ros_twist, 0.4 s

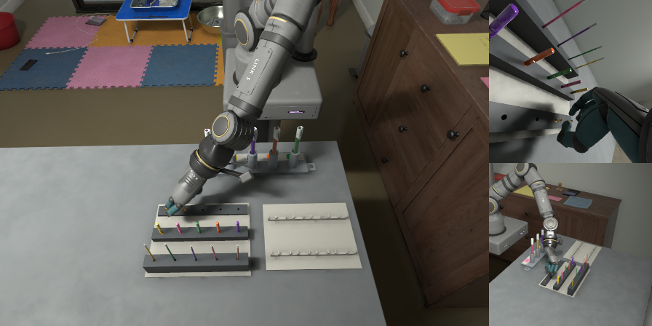R 504 -179 29, -16 -34 -93, 77 -63 10, 6, tips 15 26 90, 15 53 91, 6 36 62. Base. Camera 839 -30 602, -62 -1 -79, 0 100 -2

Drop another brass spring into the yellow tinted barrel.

twist: {linear: {x: 0.000, y: 0.001, z: -0.033}, angular: {x: 0.00, y: 0.00, z: 0.00}}
gripper: {position: 0.007}
thumb: {thumb_x: 0.000, thumb_y: 0.000, thumb_z: 0.000}
index: {index_x: 0.000, index_y: 0.000, index_z: 0.000}
middle: {middle_x: 0.000, middle_y: 0.000, middle_z: 0.000}
cmd_vel: {linear: {x: 0.000, y: 0.000}, angular: {z: 0.000}}
